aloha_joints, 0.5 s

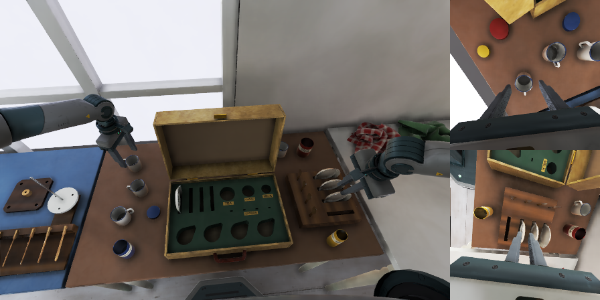R joints 78 80 -113 127 -124 57 -36, 423 -435 153, 19 2 -98, 98 5 19, 19. L joints 75 40 -105 74 -95 63 -72, 669 336 91, 0 0 -100, -95 31 0, 76. Torso joints 845. Base. Head -5 53. Camera 129 -8 802, 60 -5 -80, -9 -100 0
[1.316, 0.697, -1.834, 1.289, -1.650, 1.103, -1.253, 0.59, 1.356, 1.403, -1.964, 2.219, -2.170, 1.000, -0.621, 0.14, 0.845, 0.000, 0.000, 0.000, -0.092, 0.920]

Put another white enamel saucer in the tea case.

[1.316, 0.697, -1.834, 1.290, -1.650, 1.104, -1.252, 0.59, 1.325, 1.409, -1.966, 2.170, -2.186, 0.967, -0.601, 0.14, 0.845, 0.000, 0.000, 0.000, -0.092, 0.919]
